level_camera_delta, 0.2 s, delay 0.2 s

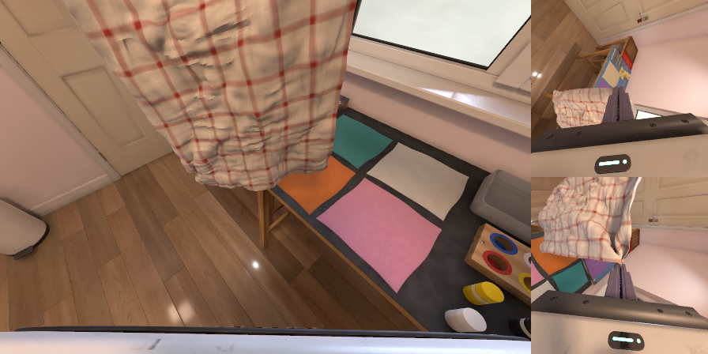R 97 -93 313, -29 57 76, -17 -82 55, 2. L -263 -92 317, 1 57 82, 1 -82 57, 2. Base. Camera 1304, 0 77 63, 100 0 0

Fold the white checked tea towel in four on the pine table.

R500500500500500500498 L500500500500500500503 B500500500
